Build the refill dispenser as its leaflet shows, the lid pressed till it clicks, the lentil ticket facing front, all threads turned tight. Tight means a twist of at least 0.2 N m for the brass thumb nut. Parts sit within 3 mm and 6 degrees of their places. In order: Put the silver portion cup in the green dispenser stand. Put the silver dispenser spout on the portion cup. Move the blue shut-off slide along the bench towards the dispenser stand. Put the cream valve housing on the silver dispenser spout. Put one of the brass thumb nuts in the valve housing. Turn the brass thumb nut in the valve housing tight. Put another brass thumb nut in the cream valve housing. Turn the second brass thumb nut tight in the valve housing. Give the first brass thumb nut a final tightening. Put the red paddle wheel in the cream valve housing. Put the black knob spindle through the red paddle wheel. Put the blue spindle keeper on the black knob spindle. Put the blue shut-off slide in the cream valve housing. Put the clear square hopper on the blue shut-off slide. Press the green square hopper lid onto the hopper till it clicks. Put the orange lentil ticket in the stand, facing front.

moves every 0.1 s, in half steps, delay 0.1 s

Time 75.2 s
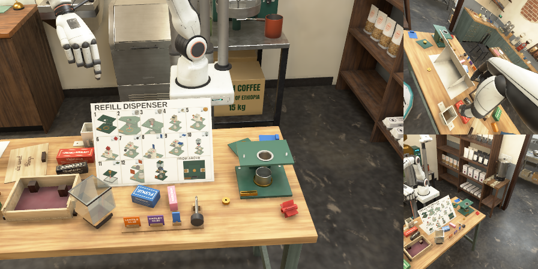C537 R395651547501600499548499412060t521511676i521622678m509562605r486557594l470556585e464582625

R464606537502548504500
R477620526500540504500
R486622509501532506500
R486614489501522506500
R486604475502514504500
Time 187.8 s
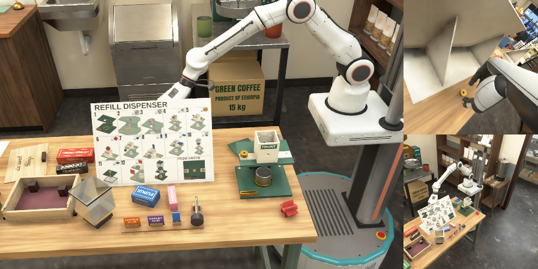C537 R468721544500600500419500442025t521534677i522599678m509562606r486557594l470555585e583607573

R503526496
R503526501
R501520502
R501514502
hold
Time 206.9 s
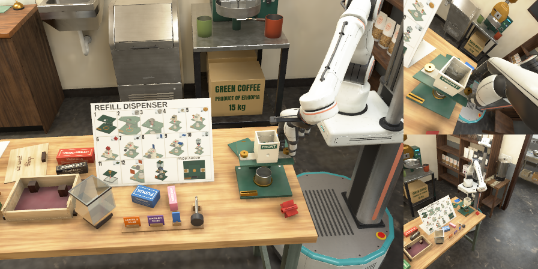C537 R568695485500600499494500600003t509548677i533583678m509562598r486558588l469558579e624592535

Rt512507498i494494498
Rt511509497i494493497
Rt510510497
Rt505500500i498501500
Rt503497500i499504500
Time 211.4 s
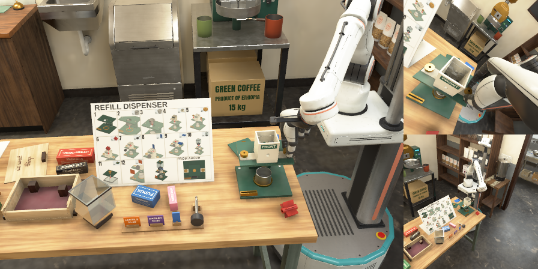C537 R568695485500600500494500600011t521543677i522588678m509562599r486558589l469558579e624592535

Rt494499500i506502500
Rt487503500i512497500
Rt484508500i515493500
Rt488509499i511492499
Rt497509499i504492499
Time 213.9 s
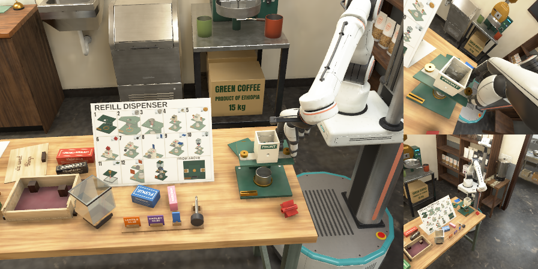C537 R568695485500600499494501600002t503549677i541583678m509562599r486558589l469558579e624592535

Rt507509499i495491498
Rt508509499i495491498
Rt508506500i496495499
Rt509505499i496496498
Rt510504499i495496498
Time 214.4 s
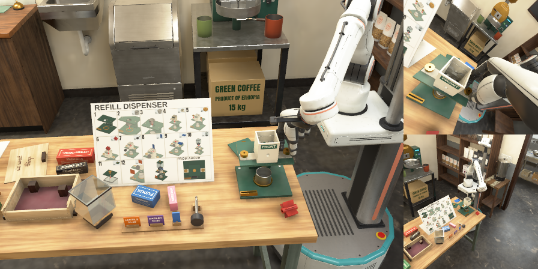C537 R568695485500600499494500600000t506551677i536580678m509562599r486558589l469558579e624592535

Rt511505498i494496497
Rt512505498i494496497
Rt512506498i493495498
Rt512508498i494494498
Rt511509498i495493498
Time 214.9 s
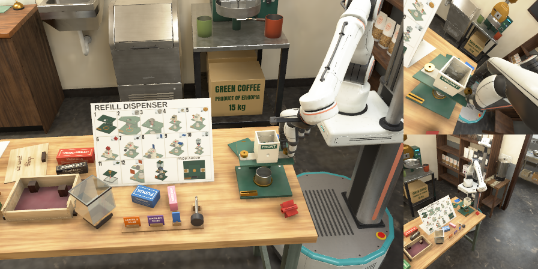C537 R568695485500600500494500600008t516545677i526586678m509562599r486558589l469558579e624592535

hold
Rt503498499i498503500
Rt502496499i499505500
Rt499496500i501505500
Rt493499500i508502500
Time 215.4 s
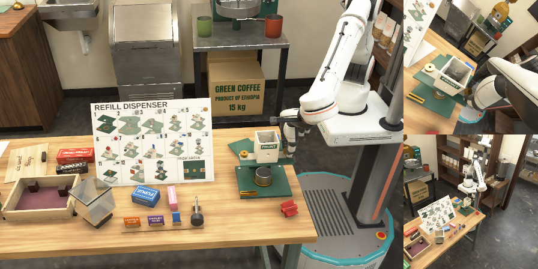C537 R568695485500600500494500600014t521541676i523591678m509563599r486558589l469558579e624592535

Rt486504500i514497500
Rt484508500i515492500
Rt489509500i509491500
Rt498509500i502492499
Rt505510499i496491498
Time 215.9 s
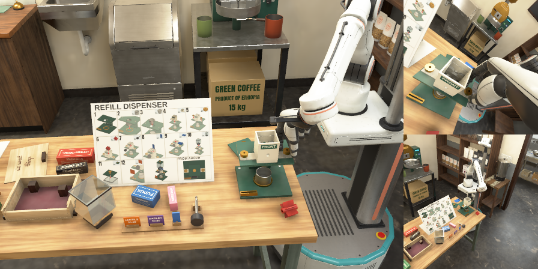C537 R568695485500600499494501600000t503551677i540581678m509562599r486558589l469558579e624592535

Rt508509499i494491498
Rt509506499i496494498
Ri497495498
Rt510505499i496496498
Rt511505499i494496498
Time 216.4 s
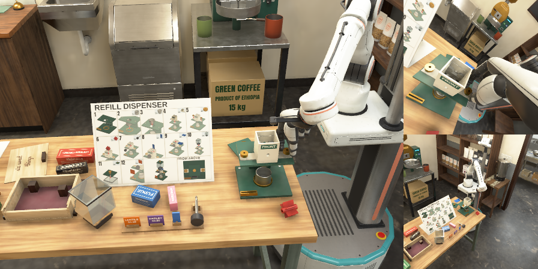C537 R568695485500600500494500600000t506551677i536580678m509562599r486558589l469558579e624592535

Rt512505498i493496497
Rt513506498i493495497
Rt513507498i493494498
Rt512509498i494493498
Rt510510497
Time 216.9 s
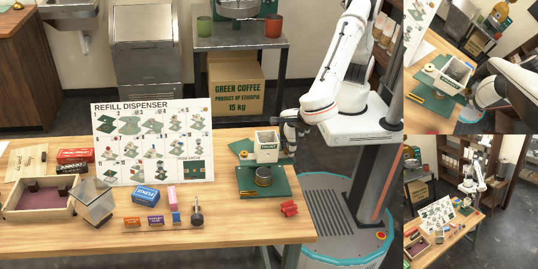C537 R568695485500600500494500600009t516545677i525587679m509562599r486558589l469558579e624592535

Rt504500499i498501499
Rt501497499i499504499
Rt500496500i500504500
Rt495498500i505503500
Rt489502500i512499500
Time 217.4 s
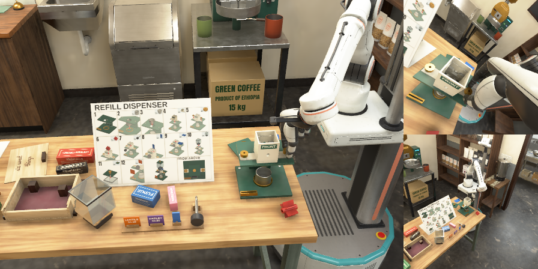C537 R568695485500600500494500600015t519541677i524591678m509563599r486558589l469558579e624592535

Rt484507500i515494500
Rt486509500i512492500
Rt494509500i505492500
Rt503509500i498491499
Rt508510499i495490498
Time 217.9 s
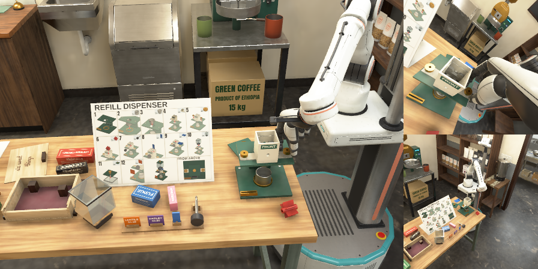C537 R568695485500600499494501600000t503552677i539580678m509562599r486558589l469558579e624592535

Rt509506499
Rt509505499i497495498
Rt509504499i495496498
Rt510505499i494497498
Rt511505499i494496498
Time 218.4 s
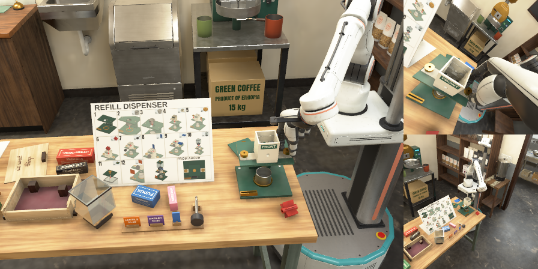C537 R568695485500600500494500600001t508550677i534581678m509563599r486558589l469558579e624592535

Rt512506498i494496497
Rt512507497i493495497
Rt512508497i494494497
Rt510509498i495492498
Rt505500500i497501500
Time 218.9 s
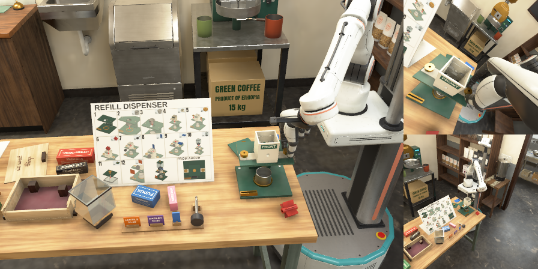C537 R568695485500600500494500600008t517545677i524586678m509562599r486558589l469558579e624592535

Rt503498500i499503500
Rt502496500i500505500
Rt498497500i502503500
Rt491500500i509501500
Rt485505500i514496500
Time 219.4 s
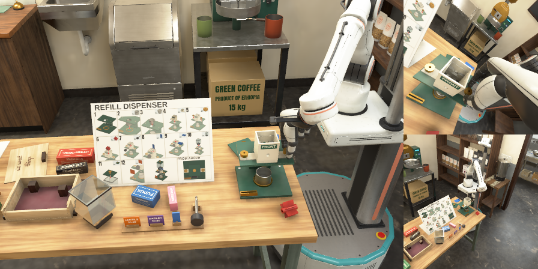C537 R568695485500600499494501600014t517541677i526591678m509562599r486558589l469558579e624592535

Rt485509500i515492500
Rt491509499i508492499
Rt500509499i501492499
Rt506509499i495491498
Rt508509499i494491498
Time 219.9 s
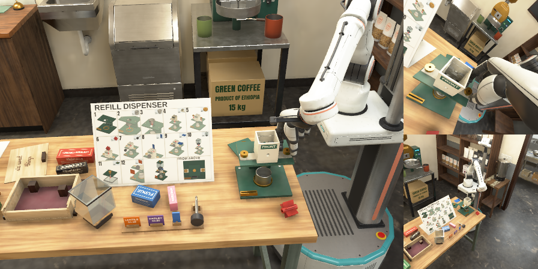C537 R568695485500600499494501600000t504552677i538579677m509562599r486558589l469558579e624592535

Rt508506500i496495499
Rt509505499i497495498
Rt510505499i496496498
Rt511504499i494496498
Rt512505499i493496498
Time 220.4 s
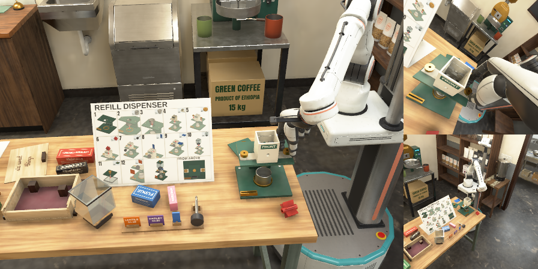C537 R568695485500600500494500600002t508549677i534582678m509562599r486558589l469558579e624592535

Rt513506498i493495497
Rt513508497i493494497
Rt512509497
Rt510510497i497491497
Rt504500500i498501500
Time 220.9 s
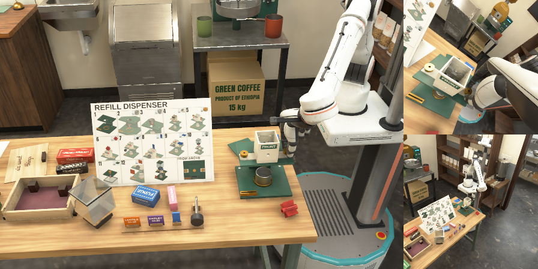C537 R568695485500600500494500600009t520544677i523587678m509562599r486558589l469558579e624592535

Rt501497500i499505500
Rt499497500i501504500
Rt494499500i506502500
Rt487503500i512498500
Rt484507500i515493500
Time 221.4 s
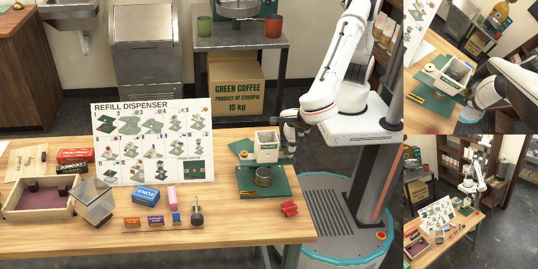C537 R568695485500600499494500600013t514542677i530590678m509562599r486558589l469558579e624592535

Rt488509500i511491500
Rt497509499i504492499
Rt504509499i497491498
Rt508509499i495491498
Rt509506500i496494499
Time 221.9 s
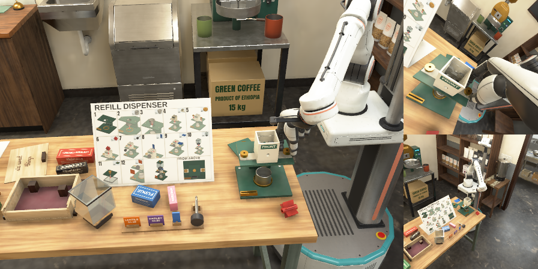C537 R568695485500600499494501600000t504552677i538579677m509562599r486558589l469558579e624592535

Ri496496499
Rt509505499i495496498
Rt510505498i495496497
Rt511505498i494496497
Rt512506498i494496498
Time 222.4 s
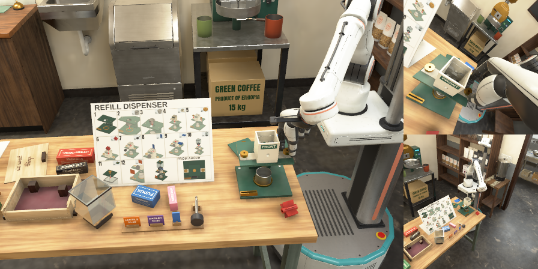C537 R568695485500600500494500600003t510548677i532583678m509562599r486558589l469558579e624592535

Rt512507498i493495498
Rt511508498i494494498
Rt510509497
Rt505500499i497501500
Rt503497499i499504500
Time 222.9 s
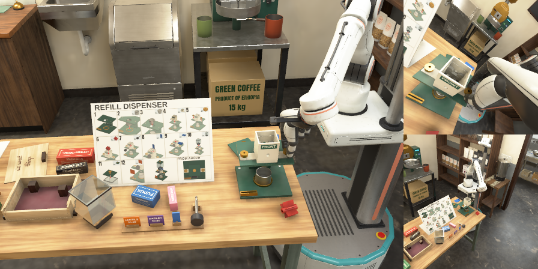C537 R568695485500600500494500600009t520544677i523587678m509562599r486558589l469558579e624592535

Rt501496500i499505500
Rt497498500i504503500
Rt490501500i510500500
Rt485506500i515495500
Rt485509500i513492500
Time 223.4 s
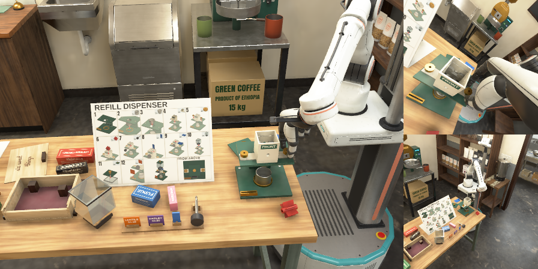C537 R568695485500600499494501600011t510543677i534589678m509562599r486558589l469558579e624592535

Rt493509500i507492500
Rt501509500i499492499
Rt507509499i495490498
Rt508509499i495491498
Rt508505499i496495498
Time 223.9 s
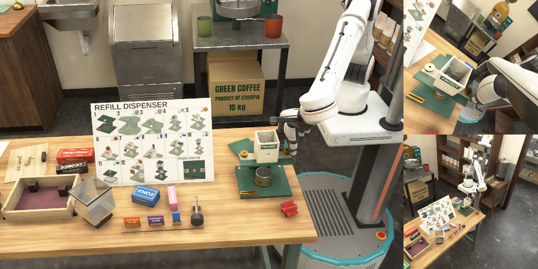C537 R568695485500600499494501600000t505552677i538579678m509562599r486558589l469558579e624592535

Rt509505499i496496498
Rt510504499i495496498
Rt511505499i494496498
Rt512505498i493496497
Rt513506498i493495497
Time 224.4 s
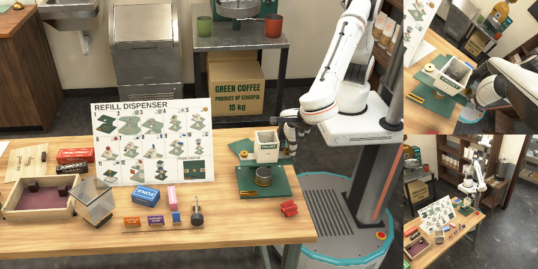C537 R568695485500600500494500600005t510547677i531584678m509562599r486558589l469558579e624592535

Rt513508497i494494497
Rt511509497i495492497
Rt509511497
Rt503499500i498502500
Rt502496500i500505500
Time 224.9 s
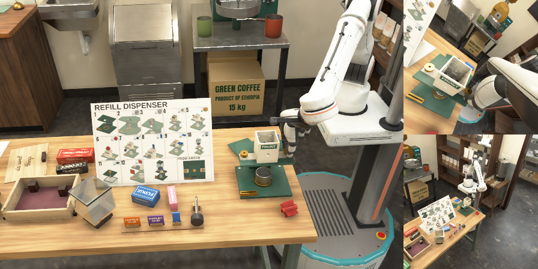C537 R568695485500600500494500600010t521544677i522588678m509562599r486558589l469558579e624592535

Rt499497500i502504500
Rt493500500i508501500
Rt486504500i513496500
Rt484508500i515492500
Rt489509500i509492500
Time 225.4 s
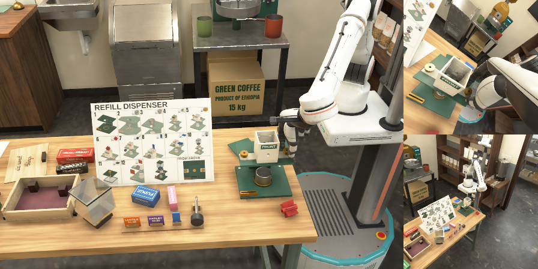C537 R568695485500600499494501600011t510543677i534588678m509562599r486558589l469558579e624592535

Rt498509499i502492499
Rt505509499i496491498
Rt508509499i494491498
Rt509506500i496495499
hold
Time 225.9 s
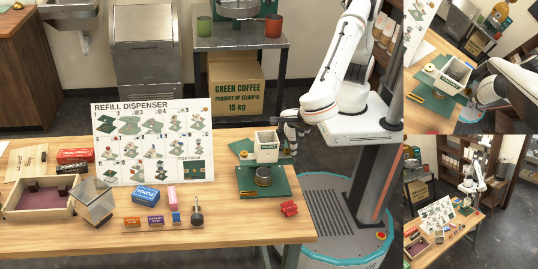C537 R568695485500600499494500600000t505551677i537579678m509562599r486558589l469558579e624592535

Rt510505499i496496498
Rt510505498i494496497
Rt511505498i493496497
Rt512506498i494495498
Rt512507498i494494498
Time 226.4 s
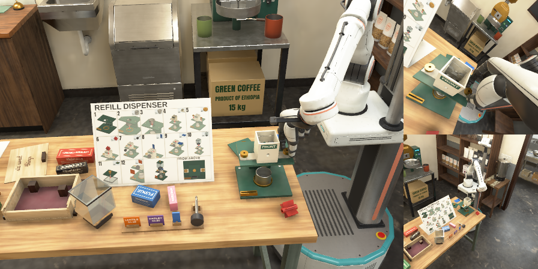C537 R568695485500600500494500600005t511547677i530584678m509562599r486558589l469558579e624592535

Rt511508497i494493497
Rt509509497
Rt504500500i498502500
Rt502497500i499505500
Rt501496500i500505500
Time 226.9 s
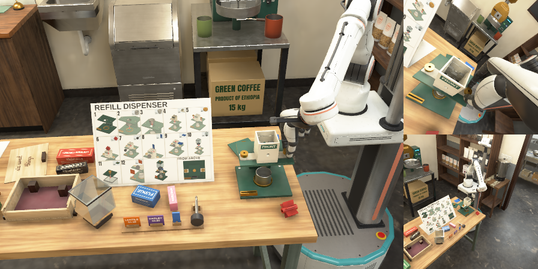C537 R568695485500600500494500600011t521543677i522588678m509563599r486558589l469558579e624592535

Rt496498500i505503500
Rt488502500i511499500
Rt484507500i515494500
Rt486509500i513492500
Rt495508499i506492499
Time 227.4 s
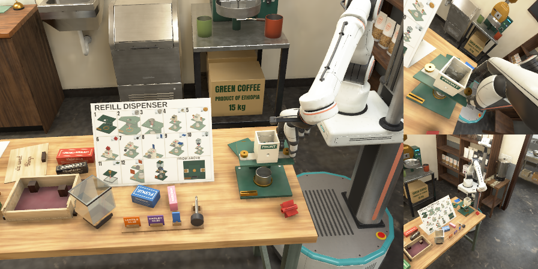C537 R568695485500600499494501600006t504547677i539586678m509562599r486558589l469558579e624592535

Rt503509499i498491499
Rt508509499i494490498
Rt509506500i495493499
hold
Rt509505499i496496498
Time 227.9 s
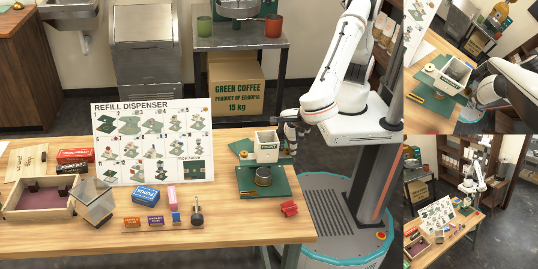C537 R568695485500600499494501600000t506552677i537579678m509562599r486558589l469558579e624592535

Rt510505499i495496498
Rt512505498i494496497
Rt512505498i493496497
Rt513506498i493495497
Rt513508498i494493498
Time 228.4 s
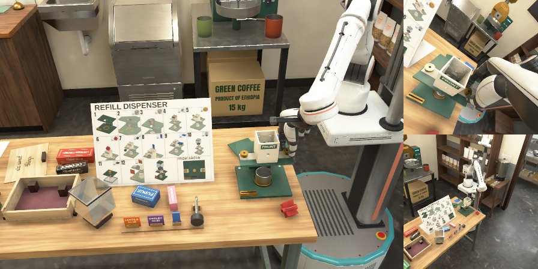C537 R568695485500600500494500600006t512546677i529585678m509562599r486558589l469558579e624592535

Rt511510498i495492498
Rt507510497
Rt503506498i499495498
Rt501499499i500502499
Rt501496500i500505500
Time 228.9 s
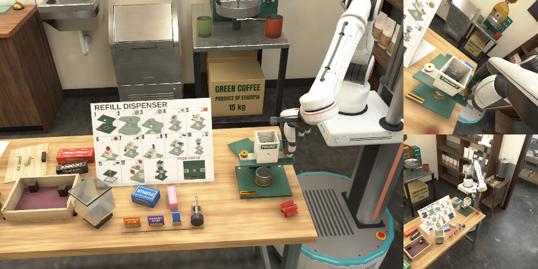C537 R568695485500600500494500600011t520543677i522588678m509563599r486558589l469558579e624592535

hold
hold
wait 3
Rm500500503r500500503l500498503
Rr500498504l501498504
Ri499500500m499500503r500500503l501498504
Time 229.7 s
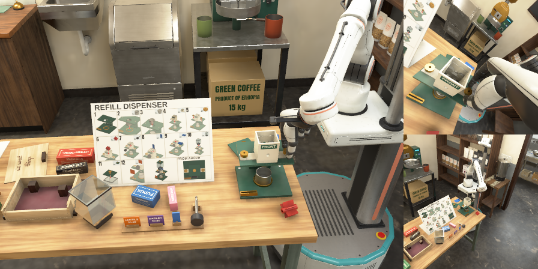C537 R568695485500600499494501600016t521540677i522592678m509562602r486557591l470556582e624592535

R501500502t500501500m499500503r500500502l500500502
R501502502l500500502
R501502502m500500502r500500501
hold
Rm500500501
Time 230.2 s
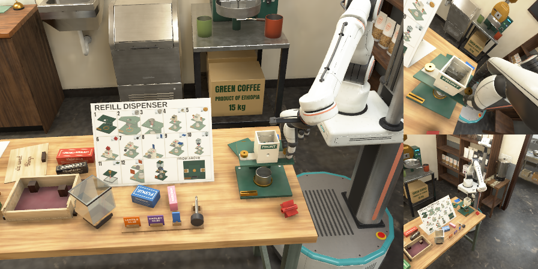C537 R568696485500600499494500600015t521541677i521592678m509562605r486557594l470555585e624592535

R502498504498500501500
hold
R501498502
Ri501500500
Rm499500500
Rt500505500i500495500
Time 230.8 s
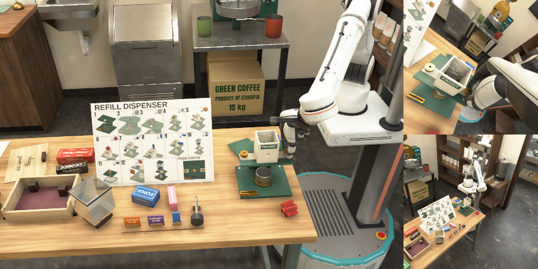C537 R568696485499600499494501600015t521541677i522592678m509562605r486557594l470555585e624592535

Rt500506500i499494500m500500501
Rt500506500i500493500
Rt500503499i500497499
Rt501506498i501494498m500500498r500500498l500500498
Rt501510497i501490497m500499495r500500496l501500496
Rt501508498i501493498m500499495r500500496l501501496
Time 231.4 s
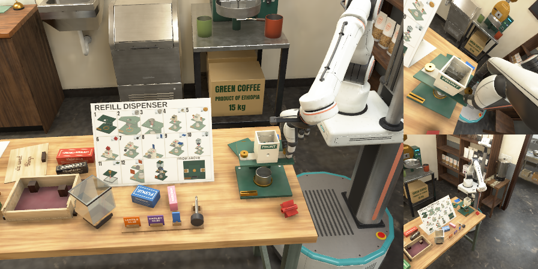C537 R568696485499600499494501600009t521544677i522587678m509562604r486557592l470555583e624592535

Rt500505499i500496499m500500495r500500496l501501496
Rm500500495r500500496l500501497
Rm500500496r500501497l500501497
Rm500500497
Rt501505499
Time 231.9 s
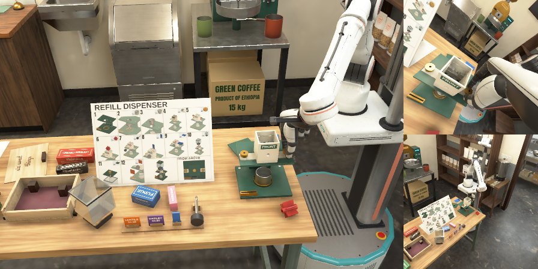C537 R568696485499600499494501600010t521544677i522588679m509562596r486558586l470557577e624592535

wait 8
Rt501506498i501494498m500500501r500500501l500500501
Rt500497500i500503500m500500503r500500503l500500502
Rt499495500i501505500m500500504r500500504l500499503
Rt494497500i506503500m500500504r500500504l501499503
Rt487501500i512499500m500500504r500500503l501500503
Rt483507500i515494500r500500503
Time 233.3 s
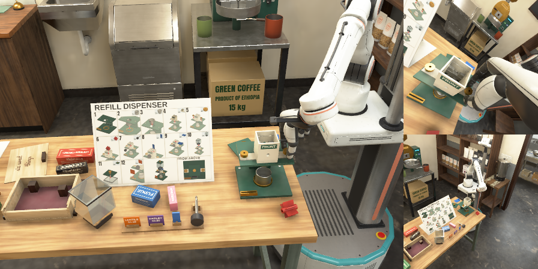C537 R568696485499600499494501600015t514540677i529591678m509562602r487558591l470556582e624592535

Rt486509500i512492500m500501502l500500502
Rt495509500i505492500m500501502r500500502
Rt504510500i498491499l500500501
Rt508510500i494490498m500500502r500500501l500500501
Rt508506500r500500501
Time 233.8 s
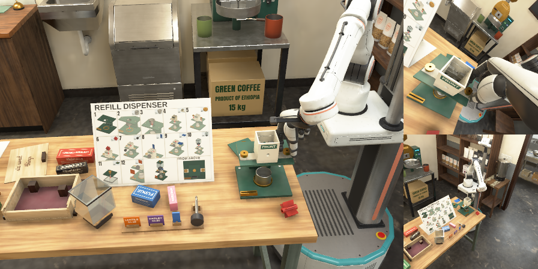C537 R568696485499600499494501600000t504552677i538579678m509563605r487558594l470557584e624592535

Rt508504499i496496498r500500501
Rt509504499i496496498r500500501l501500501
Rt510504499i495497498
Rt510504499i494497498r500500501
Rt511504498i493496497m500500501
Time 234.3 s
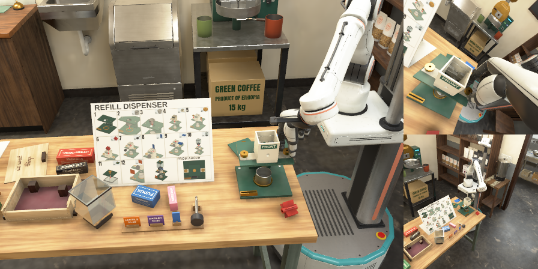C537 R568696485499600499494501600003t509549677i533583679m509563606r487558595l470556585e624592535

Rt512505498i493495498
Rt511507498i494494498
Rt510508498i496493498
Rt505499500i497502500
Rt503496500i499504500
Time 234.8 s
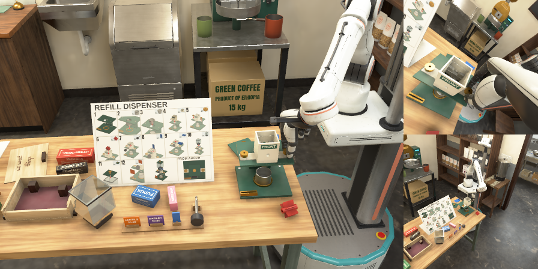C537 R568696485499600499494501600009t520544677i522587679m509563607r487558596l470556585e624592535

Rt501495500i499505500
Rt496496500i503504500
Rt490500500i510500500
Rt484505500i515495500
Rt484509500i514492500
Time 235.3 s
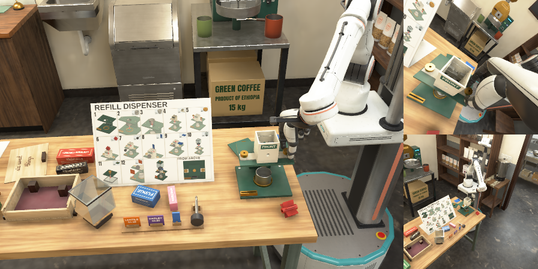C537 R568696485499600499494501600015t513540678i530591679m509563607r487558596l470556585e624592535

Rt491509500i507492500
Rt500510499i500492499
Rt507510499i495490498
Rt508509499i495491498
Rt508504500i496495499
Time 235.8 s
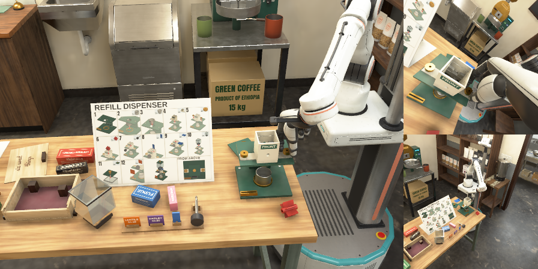C537 R568696485499600499494501600000t504553677i537579678m509563607r487558596l470556585e624592535

Rt509503499i497496498
Rt510503499i496497498
Rt511503499i495497498
Rt512504499i493497498
Rt513505498i493496497
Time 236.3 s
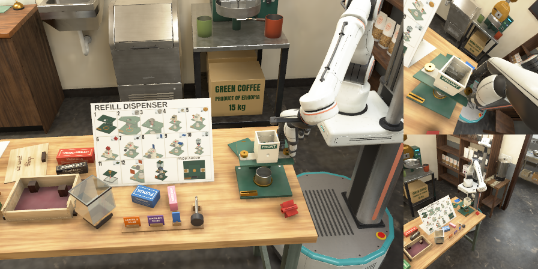C537 R568696485499600499494501600003t509548677i533583679m509563607r487558596l470556585e624592535

Rt513506498i493494497
Rt511508498i494493498
hold
Rt503498500i498502500
Rt501495500i500505500
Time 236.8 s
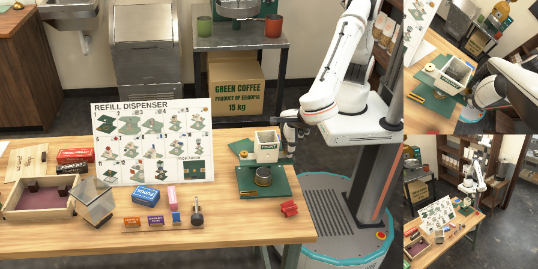C537 R568696485499600499494501600011t521544677i522588679m509563607r487558596l470556585e624592535

Rt499495500i501504500
Rt493498500i507502500
Rt485504500i513497500
Rt483508500i516492500
Rt488510499i511491499
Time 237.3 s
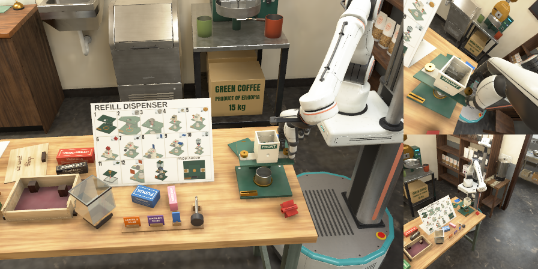C537 R568696485499600499494501600011t506543678i537588679m509563607r487558596l470556585e624592535

Rt497509499i503492499
Rt505509499i497491498
Rt508509499i494491498
Rt508505500i495494499
Rt508504500i496496499
